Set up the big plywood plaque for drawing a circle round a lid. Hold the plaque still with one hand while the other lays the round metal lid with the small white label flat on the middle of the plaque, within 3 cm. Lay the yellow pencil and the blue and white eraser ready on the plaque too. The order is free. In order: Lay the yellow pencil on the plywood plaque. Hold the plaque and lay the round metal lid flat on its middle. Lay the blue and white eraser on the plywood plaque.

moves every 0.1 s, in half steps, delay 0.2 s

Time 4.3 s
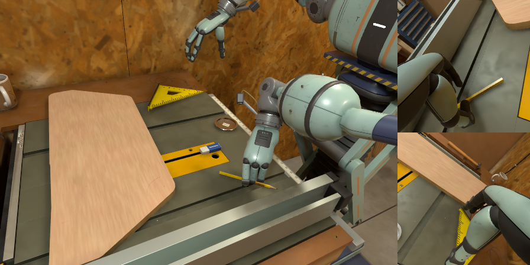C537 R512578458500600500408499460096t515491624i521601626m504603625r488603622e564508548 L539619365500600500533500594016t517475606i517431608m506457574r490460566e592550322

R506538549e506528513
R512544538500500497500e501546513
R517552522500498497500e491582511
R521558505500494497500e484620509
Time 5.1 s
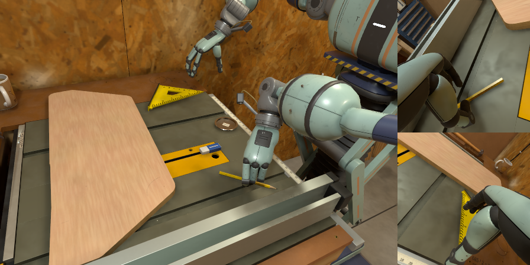C537 R515598465503600498409502458096t515491624i521601626m504603625r488603622e566535554 L539619365500600500533500594016t517475606i517431608m506457574r490460566e592550322

R536538426497474500500e462634443
R534530424500474503500e458606438
R536520426501474504500e457586434
R535514428501474504500e459570435
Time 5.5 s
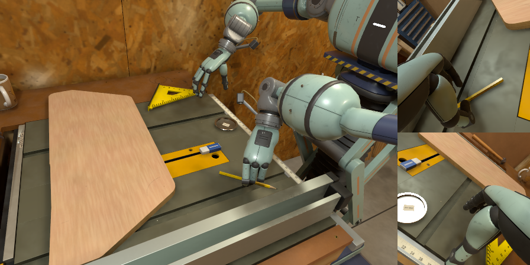C537 R522608450504600497418502442096t515491624i521601626m504603625r488603622e560559546 L539619365500600500533500594016t517475606i517431608m506457574r490460566e592550322

R531508438500478506500e464554438
R529506448500480506500e469542444
R525502459501484504500e473532454
R517500471500490503500e478522463
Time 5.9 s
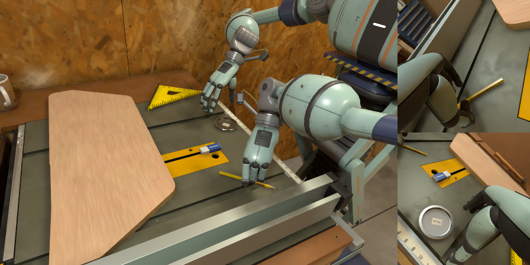C537 R528611434501600498430499428096t515491624i521601626m504603625r488603622e554570536 L539619365500600500533500594016t517475606i517431608m506457574r490460566e592550322

R511500485499494501500
R507500496
hold
R501498501500500500500
